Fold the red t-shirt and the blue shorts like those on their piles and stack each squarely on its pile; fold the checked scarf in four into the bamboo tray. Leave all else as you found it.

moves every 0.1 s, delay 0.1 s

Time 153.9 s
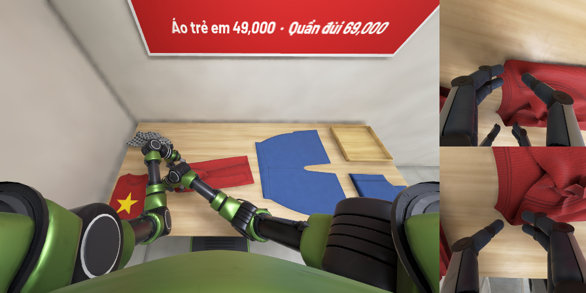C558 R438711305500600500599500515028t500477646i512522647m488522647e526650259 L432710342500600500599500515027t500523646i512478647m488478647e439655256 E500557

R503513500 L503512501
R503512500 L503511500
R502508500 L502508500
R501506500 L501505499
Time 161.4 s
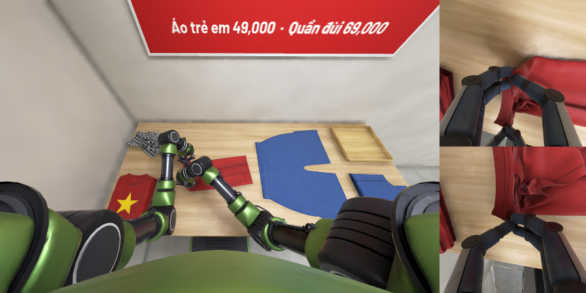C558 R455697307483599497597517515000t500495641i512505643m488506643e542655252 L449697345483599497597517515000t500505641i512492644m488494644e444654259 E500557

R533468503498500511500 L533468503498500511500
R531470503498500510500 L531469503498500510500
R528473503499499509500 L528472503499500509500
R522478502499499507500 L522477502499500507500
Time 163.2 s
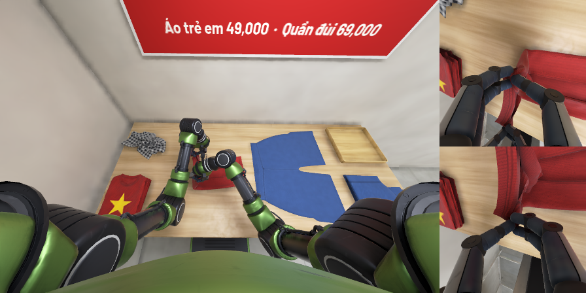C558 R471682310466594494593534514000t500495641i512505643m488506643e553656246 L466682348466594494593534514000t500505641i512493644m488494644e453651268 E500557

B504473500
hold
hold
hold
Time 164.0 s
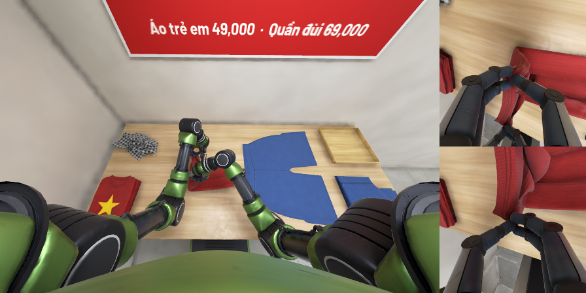C558 R470681310466594494593534514000t500495641i512505643m488506643e552656246 L465682347466594494593534514000t500505641i512493644m488494644e452652268 E500557

hold
hold
hold
R500499499
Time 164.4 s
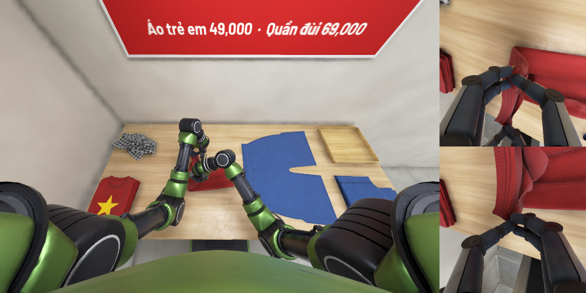C558 R469681310466594494593535514000t500495641i512505643m488506643e550656246 L464681347466594494593535514000t500505641i512493644m488494644e450651268 E500557

hold
hold
R504502499500500501500 L504502499500500501500
R506505500500500503500 L506505500500500503500
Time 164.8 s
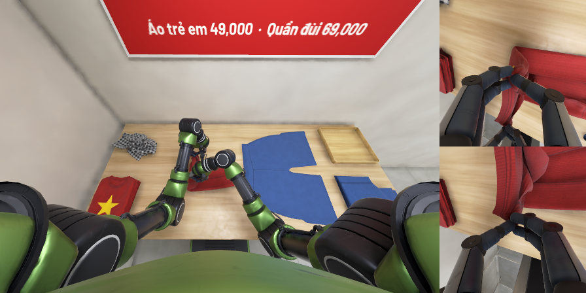C558 R469681310466594494593534514000t500495641i512505643m488506643e551656246 L464681347466594494593535514000t500505641i512493644m488494644e450651268 E500557

R512510501500500505500 L511510500500500505500
R516514501499500507500 L516514501499500507500
R522519502499500508500 L522517502499500508500
R525521502499500510500 L526520503499500510500
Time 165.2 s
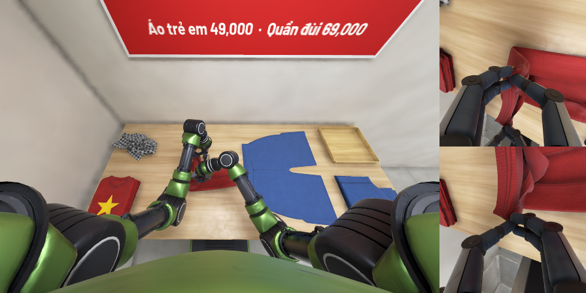C558 R472684310462592494591539514000t500495641i512505643m488506643e553657243 L467684348462592494591539514000t500505641i512493644m488494644e452651268 E500557

R528523503499500511500 L527522503499500510500t500480488
R528523503499501511500 L527523502499500511500
R528524503499501511500 L528522502500500511500
R528523503499500511500 L528523502500501511500
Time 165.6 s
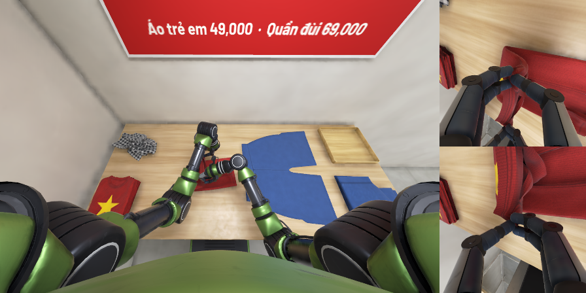C558 R480691311452587493586549513000t500495641i512505643m488506643e555657238 L474691349452587492586549513000t500505641i512493644m488494644e457650271 E500557

R528523503499500510500 L528522503500501510500
R529523502499500510500 L528522503499500510500
R529523502499500510500 L528522504499500510500
R528522503499500510500 L528522504499500510500
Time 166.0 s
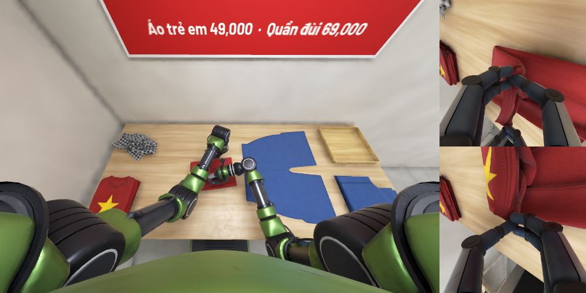C558 R489698313441581491580559512000t500495641i512505643m488506643e555657236 L483698350442581491580559512000t500505641i512492645m488494644e463647276 E500557

R526521503499500509500 L527520503499500509500
R523518502499500508500 L524518502499500508500
R519515501499500506500 L519514502499500506500
R514511501499500505500 L514510501500501504500
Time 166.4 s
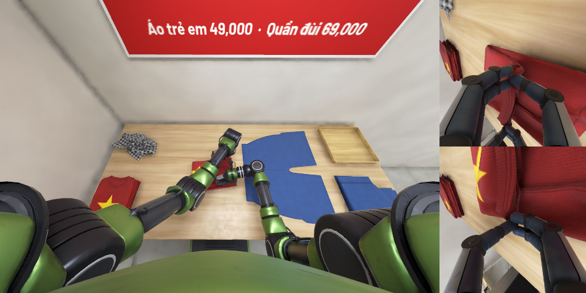C558 R497705314433574490573568511000t500495641i512505643m488506643e555657237 L491705352433573490573568511000t500505641i512492645m488494644e471641282 E500557

R508506500 L508506500
hold
L501501499500500500500
R500500499
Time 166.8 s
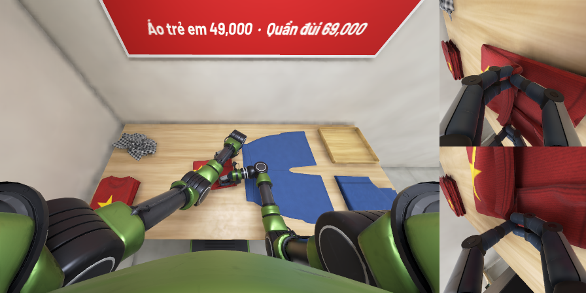C558 R501708314430570490570571510000t500495641i512505643m488506643e554657239 L495708352430571490570571510000t500505641i512492645m488494644e475638285 E500557

hold
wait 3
R499499499 L499499499
R498499499 L498499499
hold
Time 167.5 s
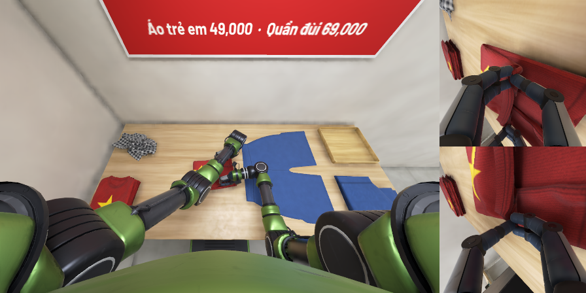C558 R501708314430570490570571510000t500495641i512505643m488506643e555657239 L495708352430571489570571510000t500505641i512492645m488494644e475638285 E500557

L498499499
R499500499
hold
hold
L499499499
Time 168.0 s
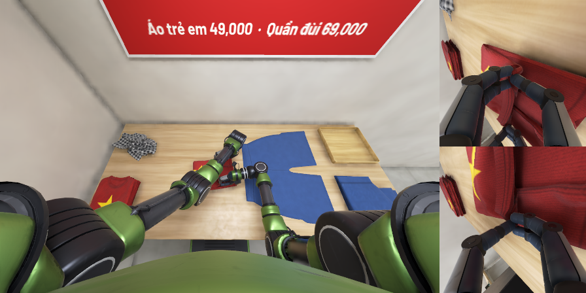C558 R500708314430570490570571510000t500495641i512505643m488506643e555657239 L495708352430571489570571510000t500505641i512492645m488494644e475638285 E500557

R497499499 L497499499 B500498500
R494499499 L494499499 B500495500
R491499499 L491500499 B500493500
R489499499 L489500499 B500491500
R487499499 L487499499 B500489500
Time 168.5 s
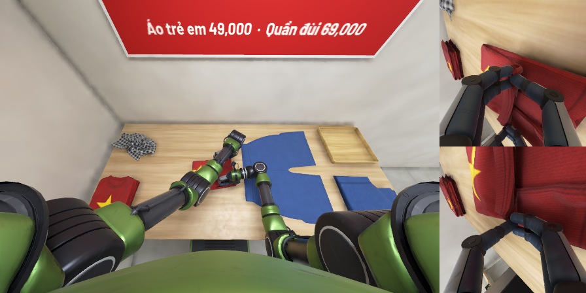C558 R499708314430571490570571510000t500495641i512505643m488506643e555657239 L494708352430571489570571510000t500505641i512492645m488494644e475639285 E500557

R484500499 L484499499 B500488500
R482500499 L482499499 B500487500
R480500499 L479500499 B500485500
R479499499 L479499499 B500484500
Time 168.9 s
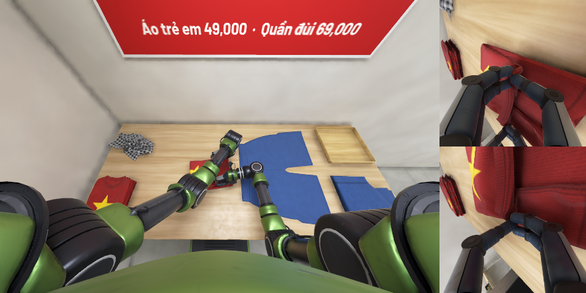C558 R494708314430571490570571510000t500495641i512505643m488506643e555657239 L489708352430571489570570510000t500505641i512492645m488494644e471641283 E500557

R479499499 L479499499 B501485500
R478499498 L479499499 B501485500
R478500499 L478499499 B500485500
R479500499 L478500499 B500486500
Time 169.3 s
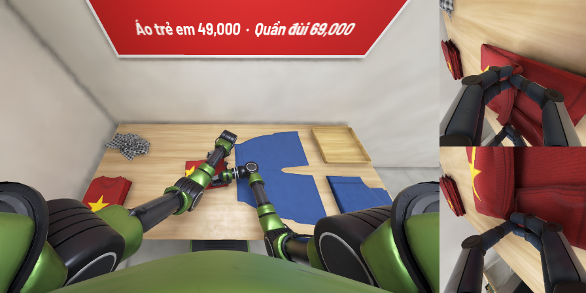C558 R488708314430571490570571510000t500495641i512505643m488506643e554657240 L482708352430571490570570510000t500505641i512492645m488494644e467643281 E500557

R481499498 L480499498 B500487500
R483499499 L483499499 B500489500
R485499499 L485500499 B500491500
R487499499 L487500499 B500492500
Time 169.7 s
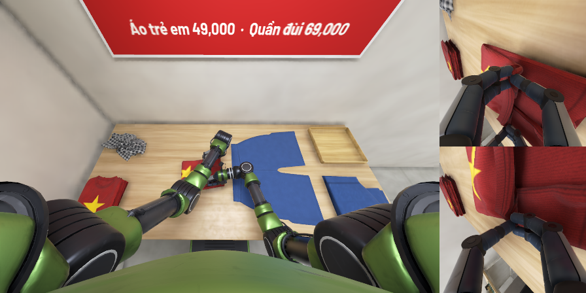C558 R482708314430571490570571510000t500495641i512505643m488506643e554657241 L476708352430571489570570510000t500505641i512492645m488494644e464645279 E500557

R490499499 L490499499 B500494500
R494499499 L494499499
hold
hold
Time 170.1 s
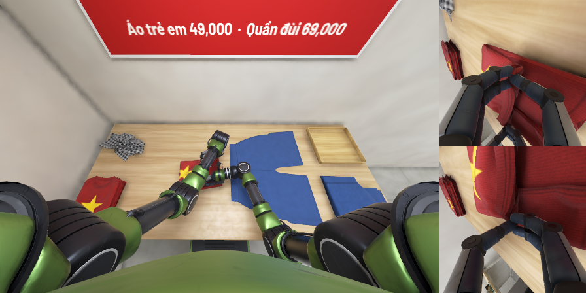C558 R478708314430570490570571510000t500495641i512505643m488506643e553657242 L472708352430571490570571510000t500505641i512492645m488494644e462646278 E500557

R498500499
hold
hold
hold
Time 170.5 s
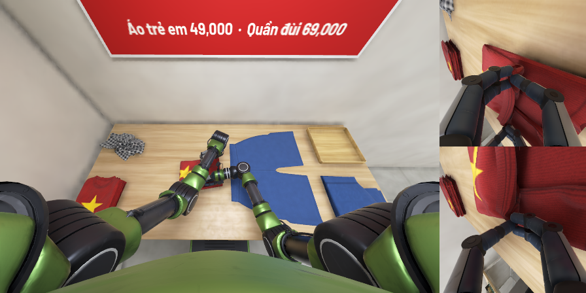C558 R478708314430571490570571510000t500495641i512505643m488506643e554657242 L473708352430571490570571510000t500505641i512492645m488494644e463646278 E500557

R503500499 L503500499500500501500
R506501500500500501500 L505501500500500502500
R511503500 L510502501500500504500
R516505501500500502500 L515503502499500506500
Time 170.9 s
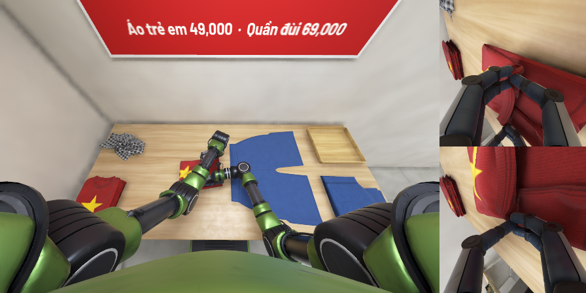C558 R479708314430570490570571510000t500495641i512505643m488506643e554657242 L473708352430570489569571510000t500505641i512492645m488494644e463645278 E500557

R520506502500500503500 L520504502499500507500
R523507502500500503500 L522505502499500508500
R523506502500500503500 L522505503499500508500
R521506501499500503500i500484492 L520504502499500508500
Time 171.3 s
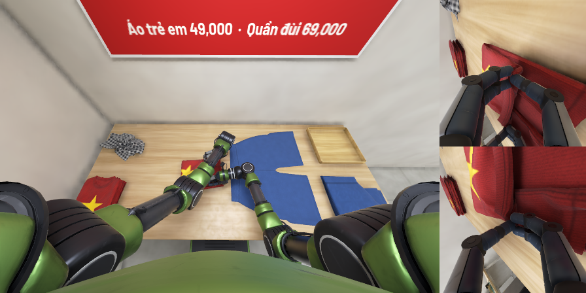C558 R484710314428568490567573510000t500495641i512505643m488506643e554657242 L478709353425565488564576509000t500505641i512492645m488494644e469641283 E500557

R517505501t500513493i500490495m500489495 L516503501499501506500t500488494i500513494m500511495
R513504500500499502500t500499500i500502500m500501500 L512502500500501505500t500502501i500500499m500499500
R508501500t500488504i500511503m500510503 L507500500t500512505i500492502m500490503
Rt500486504i500513503m500512503 Lt500514505i500490502m500489503
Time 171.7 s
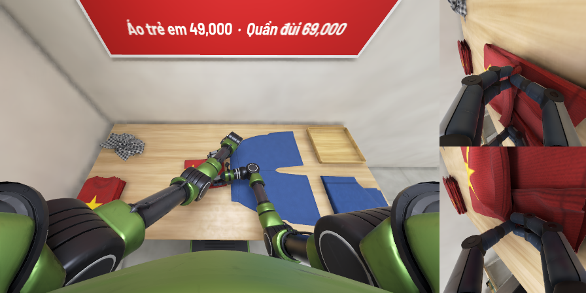C558 R490712315426566489565575510000t500495641i512506644m488506644e554657243 L484711353420558488558581508000t500505641i512492645m488493644e475635289 E500557

R501498499500500500500t500485505i500512503m500512503 L500497500t500514504i500490502m500489502
R500497499t500494502i500505501m500510502 L499497499t500506501i500495501m500495501
L499497499
R499497499m500505501 L499497499t500499500
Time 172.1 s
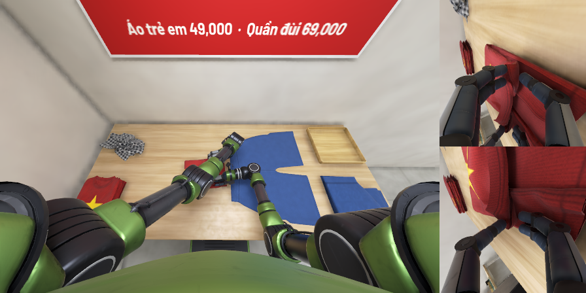C558 R491711315425565489565576510020t500480646i512518647m488518647e554657243 L485710354419557488557582508020t500520646i512482647m488482647e477634290 E500557

R499497499 Lt500499500i500501500
Rm500501500 L499497499
R500498499
Rm500499500
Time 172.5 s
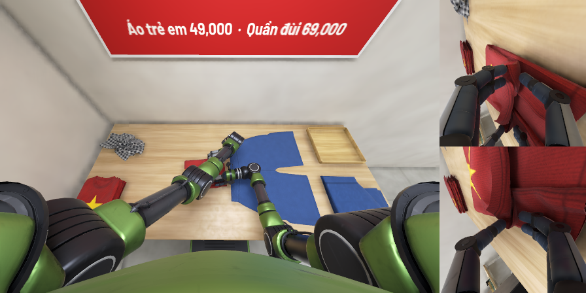C558 R491711315425565489565576510021t500481646i512518647m488521647e554657243 L485710354419557488557582508019t500519646i512483647m488482647e476634289 E500557

Rm500499500
Rm500498500
Rm500498500 L500499499
Rm500498500
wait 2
R502497500500500498500t500498500i500503500m500503500 L502497499500500498500t500503500i500497500m500497500
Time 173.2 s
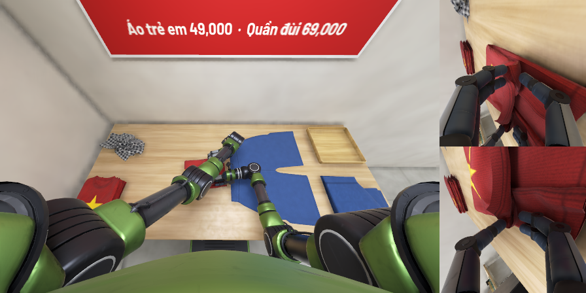C558 R491710315425565489565576510020t500481646i512518647m488518647e554657243 L485709354419557488557582508019t500519646i512483647m488482647e476634289 E500557

R505494500501500495500t500492500i500508500m500508500 L505494500500500496500t500508500i500491500m500492500
R506490501502501492500 L506491500501499492500
R506488501503501489500 L506488500502499489500
R503485501505502487500 L504485499502499486500
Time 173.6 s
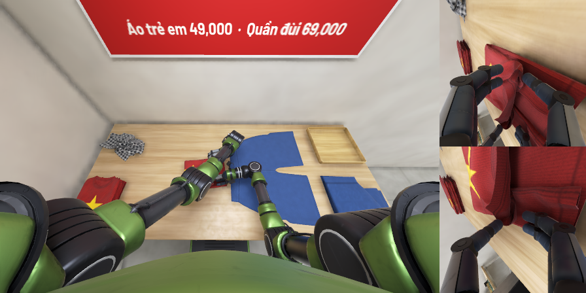C558 R493709315429570490569572510033t500474646i512524647m488524647e554657242 L486708354422562488561579509032t500525646i512476647m488476647e476635288 E500557

R500483501507502485500 L501483498502500484500
R497481500508502484500 L498482497502500482500
R495480500509503484500 L496482496503500482500
R494481500510503484500 L495483496503500482500
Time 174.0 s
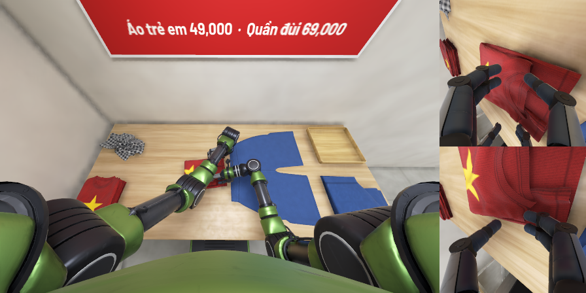C558 R494704316441581497580559514036t500473646i512526647m488525647e555657237 L487703354434575490574566511035t500527646i512474647m488474647e470641283 E500557

R494483499510503484500 L495484495503500482500
R494485499510503484500 L495486495502500482500
R494488499510503484500 L495488495502500482500
R493490500509503485500 L495491495502500482500
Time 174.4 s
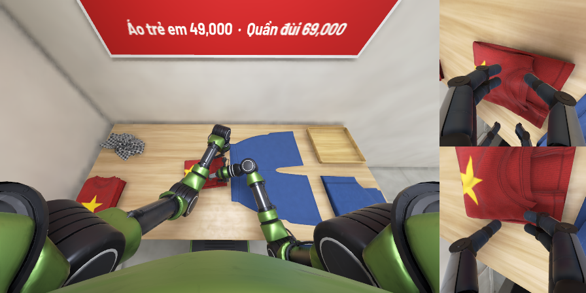C558 R492699317457590508589542517036t500473646i512526647m488526647e556656233 L486699353451587493586550513035t500527646i512474647m488474647e463646277 E500557

R492491500508503486500 L494492495502500481500
R491493499507503486500 L493494494503500481500
R490494499506503486500 L492494493503500481500
R489495499506502485500 L491495493503500481500
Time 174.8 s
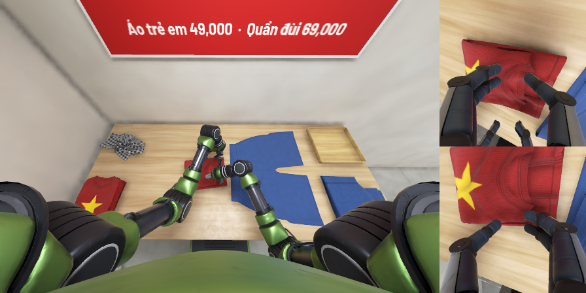C558 R490697317472595517595525517036t500473646i512526647m488526647e558656232 L485697351470595495594531514035t500527646i512474647m488474647e457649272 E500557

R489496499506502486500 L490496493502500481500
R489496499506502487500 L490497493502500483500
R490497499505502488500 L491498494502500485500
R492498499504501490500 L493498494502500488500
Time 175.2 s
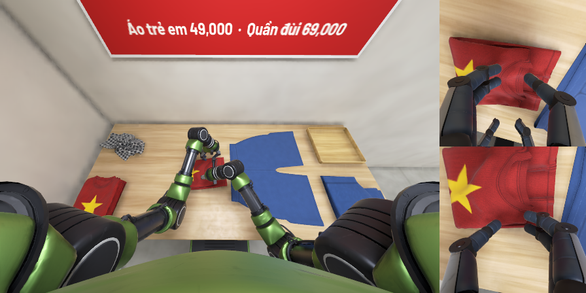C558 R488696317488596524598509516036t500473646i512526647m488526647e558656235 L483696349489599498598511514035t500527646i512474647m488474647e452652266 E500557

R494499499503501493500 L494499495501500490500
R496499499502501496500
hold
R499499499501500499500
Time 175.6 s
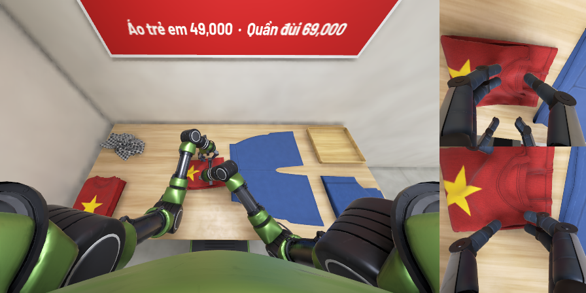C558 R486696317496596527599500515036t500473646i512526647m488526647e557657237 L481695348500600500599500514035t500527646i512474647m488474647e449653262 E500557

hold
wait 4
L501500499
hold
hold
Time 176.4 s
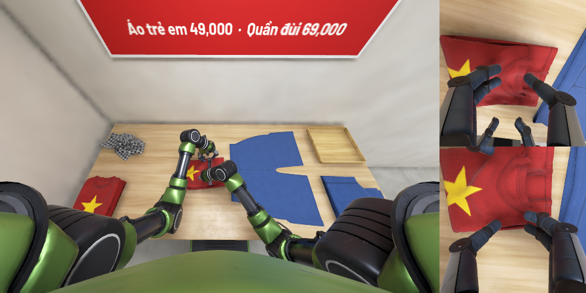C558 R486695317496596528599500515036t500473646i512526647m488526647e557657237 L481696348500600499599500514035t500527646i512474647m488474647e449653262 E500557

hold
R501500499499500500500 L501500500
R503501498498500500500 L502500501
R505501498496500499500 L504501502
R507502498494500499500 L505502503
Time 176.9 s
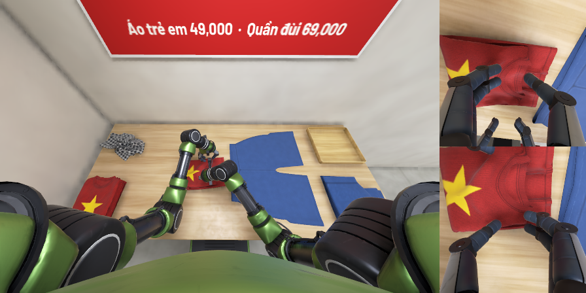C558 R486696317496596526599500515036t500473646i512526647m488526647e557657237 L482696349500600499599500514035t500527646i512474647m488474647e449653262 E500557

R508504498493500499500 L506504504
R509507498492500499500 L507506505
R508509498491500499500 L507509505501499500500
R508511498491500499500 L507510505
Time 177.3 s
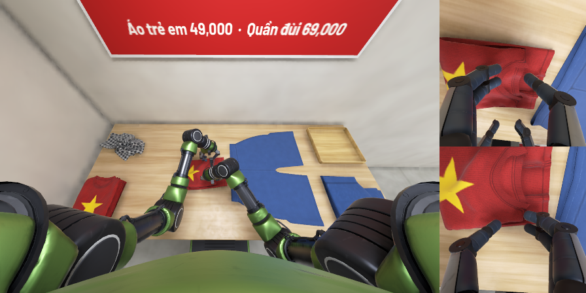C558 R489697317497598519599500515036t500473646i512526647m488526647e556657238 L484697350500600499599500515035t500527646i512474647m488474647e449653264 E500557

R507512498491500499500 L506513504
R506514498491500499500 L505514504
R505515498491500499500 L504515503
R504516499491500498500 L503516502
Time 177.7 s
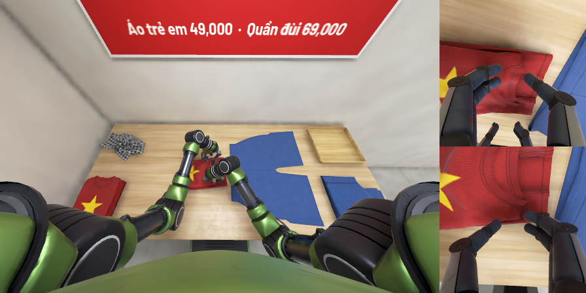C558 R491702316498600509599500515036t500473646i512526647m488526647e554657240 L486702352500600500599500515035t500527646i512474647m488474647e450653265 E500557

R502518500493500499500 L501517501
R501519500494500499500 L501518501
R500520499 L500519501
R500519499 L500519500
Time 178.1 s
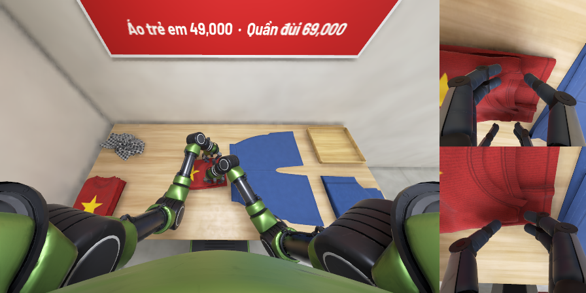C558 R492708316500600500599500515036t500473646i512526647m488526647e552657243 L486707353500600500599500515035t500527646i512474647m488474647e450652265 E500557

R500517499 L500517500
R500514499 L500514499
hold
L500504499
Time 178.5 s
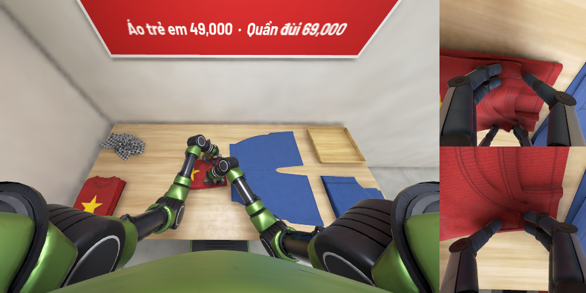C558 R492713316500600499599500515036t500473646i512526647m488526647e552656244 L486713353500600500599500515035t500527646i512474647m488474647e450652266 E500557

hold
Rt500500499
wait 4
R499500500t500503500i500498500m500497499 L499500499t500498500i500503500m500502500
R498500500t500510497i500491498m500490497 L498501499t500490497i500507498m500507498
R497500499t500522492i500482494m500481494 L497501499t500479492i500516495m500516495
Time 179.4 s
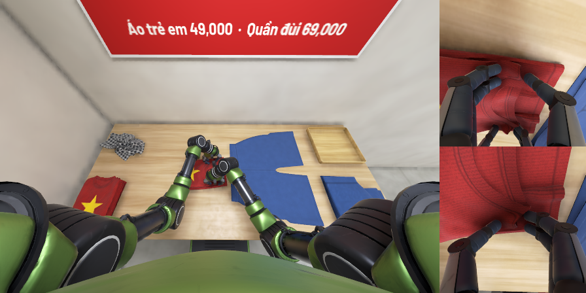C558 R492714316500600500599500515035t500473645i512525647m488525647e552656244 L486713353500600500599500515035t500526646i512474647m488475647e450652266 E500557

R497500499t500530485i500475490m500475490 L497501499t500470485i500524491m500524491
R497500499t500525488i500479492m500479492 L497500499t500474487i500522492m500523492
R497500499t500516493i500485495m500485495 L497500499t500483492i500516494m500517494
R496500499t500511496m500489497 L496500499500501500500t500488496i500512497m500513496
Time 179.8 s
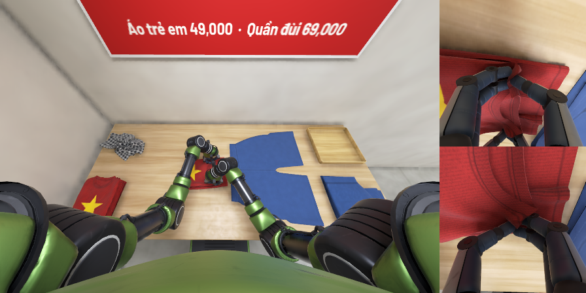C558 R491714316500600500599500515000t500495637i512508641m488506640e552656244 L485714353500600500599500515000t500504637i512491641m488491642e450652265 E500557

R496500499t500513495i500487496m500488496 L496500498t500487495i500512496m500514495
R496500499t500514494i500486495m500487495 L496500498t500486493i500514495m500515494
R497500499t500515493i500485494m500486494 L496500498t500485492i500515494m500516493
R497500499t500516492i500483493m500485493 L497501499t500484491i500516493m500517492
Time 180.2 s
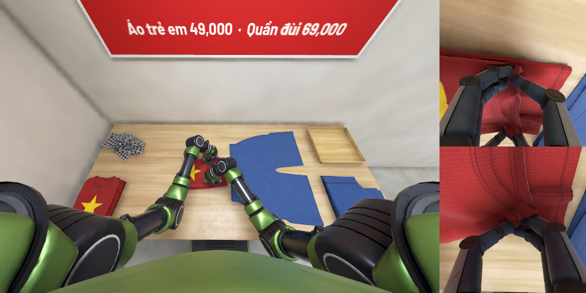C558 R489714316500600500599500515000t500495639i512508643m488505643e551656245 L484714353500600500599500515000t500504639i512492643m488491643e450652265 E500557

R497500499t500517491i500483492 L497501499t500483491m500518492
R496500499501500500500t500518490i500482491m500484492 L496501499
R496500499 L496500499t500482490i500516492
R496500499i500481491 L496501498m500518491
